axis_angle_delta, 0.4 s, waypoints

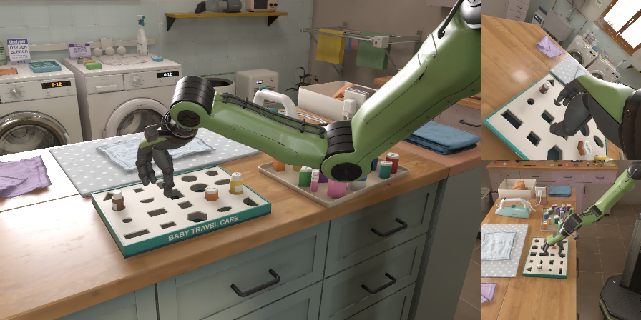R 539 -435 94, 0 -5 -100, 60 -80 4, 50, tips 15 15 125, 24 79 125, 6 79 126, -10 41 65. Base. Camera 454 327 467, -10 -92 -39, -100 10 2

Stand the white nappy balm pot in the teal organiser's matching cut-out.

position: -8.8 4.4 0.0; rotation: 0.10 0.02 -1.00 4.4; gripper: 5.1; thumb: 0.0 -0.1 0.0; index: 0.0 0.1 0.0; middle: 0.0 0.1 0.0; ring: 0.0 0.0 0.1
base: 0.0 0.0 0.0
